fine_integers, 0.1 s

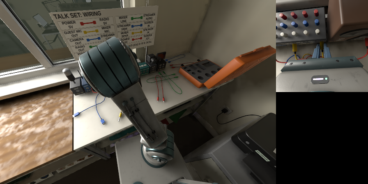R 577 124 50, 49 5 -87, 11 -99 0, 12. Base. Camera -2 125 548, 62 -21 -75, -32 -95 0
57733,12381,4955,-30057,-1646,-7975,1201,0,0,0

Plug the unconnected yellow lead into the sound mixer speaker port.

57726,12385,4948,-30056,-1645,-7993,2701,-19,0,6
